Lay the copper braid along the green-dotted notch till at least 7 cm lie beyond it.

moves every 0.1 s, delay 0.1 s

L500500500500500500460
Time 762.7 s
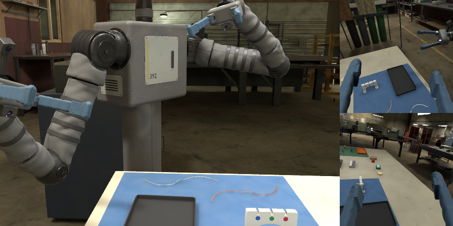C512 R455523382589507456460466415124e415584460 L529485469464529411413523543124e607518564

L502506497501497501460
L504514492503491503460
L507524487505486504500
L509530483506481505460
L511533481507479506460
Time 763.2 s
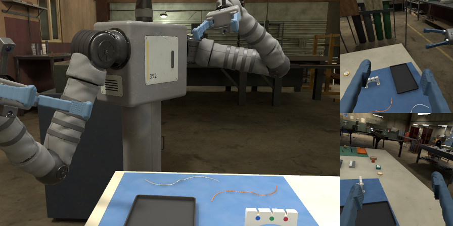C512 R455523382589507456460466415124e415584460 L530490467471531409409519536083e607518563

L511535480508478507471
L512536480508477507500
L512536479508477507500e496477474
L511535479508477506500e500443483
L512535479508478506500e498409489
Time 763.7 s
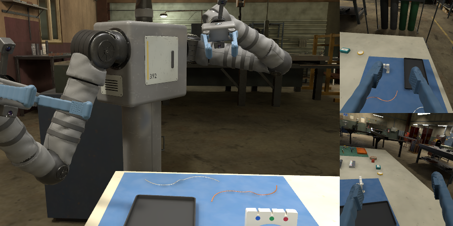C512 R455523382589507456460466415124e415584460 L535504458495539408401508508049e605514555

L513535480508478506500e491393488
L515536480508477507500e481403481
L516536481508477507500e474427472
L516536481509477507500e472454464
L514536481509477507500e471469461
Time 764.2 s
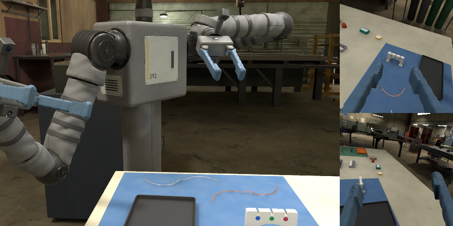C512 R455523382589507456460466415124e415584460 L539518450519549415402499478049e601481547

L513536481509477507500e469475460
L512536481508477507500e466475461
L512536482508478506500e464476462
L511537482508478506500e463480463
L511537483508478506500e465487464
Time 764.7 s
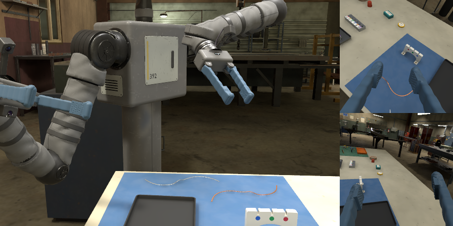C512 R455523382589507456460466415124e415584460 L545533442538561430414495449049e588469532

L511537483508478507500e469500465
L511537484508478507500
L510538485508478507500
L509539486508478507500
L508539487508478507500
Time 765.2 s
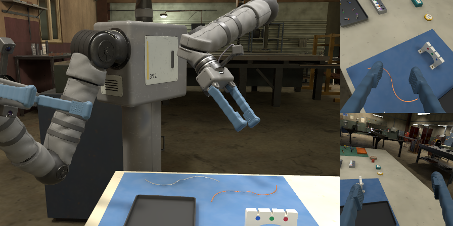C512 R455523382589507456460466415124e415584460 L549548435550572452435495425049e576470519

L508540488508478507500
L507538489507479506500
L505536491506480506500
L503528494505485504500
L502517497503491503500
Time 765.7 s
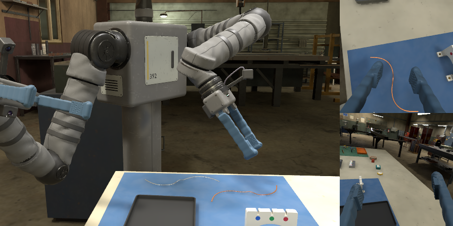C512 R455523382589507456460466415124e415584460 L552563431554580475460499408049e568481508

hold
hold
hold
hold
L501510499500500500466
L503523499
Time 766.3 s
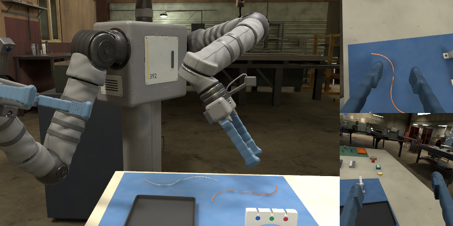C512 R455523382589507456460466415124e415584460 L552566430554582480465500406049e566485505

L504539499
L504549499
L503547499
L501538500
L500527500
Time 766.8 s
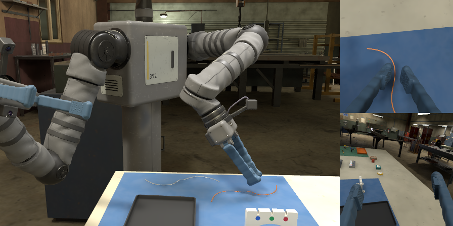C512 R455523382589507456460466415124e415584460 L554582430554582481465501406015e565494504

L500519500
L500512500
hold
hold
hold
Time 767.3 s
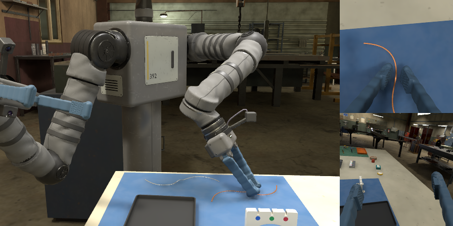C512 R455523382589507456460466415124e415584460 L554588430554582480465500406015e565500503

L500501500500500500492
L500501500500500500492
L500501500500500500492
L501501500500500500494
L501500500500500500495
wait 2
